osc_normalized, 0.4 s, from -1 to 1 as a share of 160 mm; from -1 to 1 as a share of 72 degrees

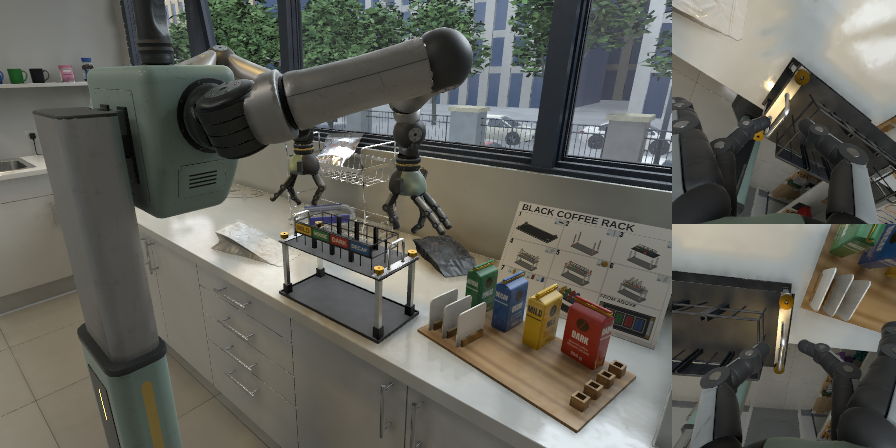R 511 -279 286, 0 0 -100, 21 -98 0, 32, tips 0 -26 145, 23 102 129, 0 24 147, -23 103 129. L 489 78 286, 1 0 -100, 54 -84 0, 32, tips 0 26 144, 23 -100 131, 0 -24 146, -23 -99 132. Base. Camera -325 -874 661, 66 67 -34, 71 -71 -2

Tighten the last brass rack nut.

[-0.261, -0.003, 0.025, -0.001, -0.001, 0.224, 0.49, 0.000, 0.000, 0.000, 0.000, 0.000, 0.000, 0.000, 0.000, 0.000, 0.000, 0.000, 0.000, -0.429, -0.002, 0.015, 0.002, -0.003, -0.222, 0.50, 0.000, 0.000, 0.000, 0.000, 0.000, 0.000, 0.000, 0.000, 0.000, 0.000, 0.000, 0.000, 0.000, 0.000, 0.000]
